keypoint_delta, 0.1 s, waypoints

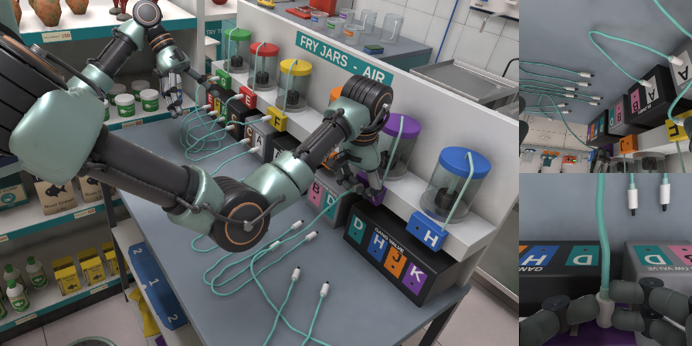R 248 509 654, 16 98 12, -60 0 80, 6, tips 0 -12 129, 12 10 130, -12 11 131. L -131 447 908, 55 75 -37, 56 0 83, 126, tips 0 75 146, 12 -74 146, -12 -74 147. Base. Camera 1516, 4 59 81, 100 -7 0

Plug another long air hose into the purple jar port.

R500501501496499503503500494t500506495i500496497m500495496 L500500500498500497504501504t500500500i500499500m500500500 B499500500
